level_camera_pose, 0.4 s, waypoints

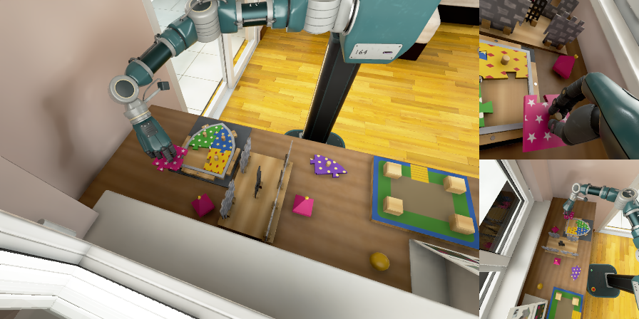R -253 578 399, -1 100 0, 61 1 -79, 5, tips 15 35 124, 24 54 125, 6 57 125, -10 43 56, -22 42 51. Base. Camera 669, -4 84 54, 100 5 0
R437645350499600500561501421005t500500500i500500500m500500500r500500500l500500500 B500500500

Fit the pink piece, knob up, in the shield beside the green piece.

R442645353499600500596501472000t501510497i498494498m501495498
